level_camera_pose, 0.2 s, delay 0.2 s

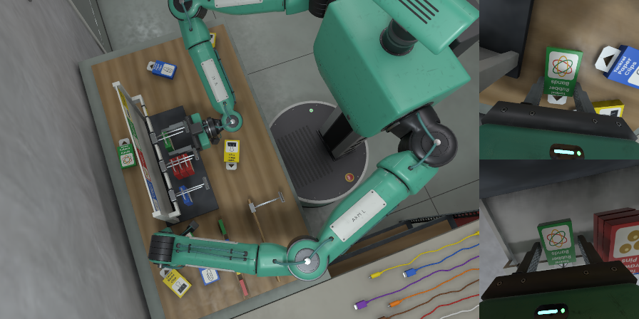R -214 1049 310, -94 0 -35, 35 0 -94, 68. L -192 1150 -12, 0 100 0, 51 0 -86, 52. Base. Camera 2051, 1 97 24, 100 -1 0
R447762328406500465535500406068 L452787247500600500551500414052 B500500500

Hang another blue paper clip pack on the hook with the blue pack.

R455763332406503465535499406068 L455779246496600498550500414048
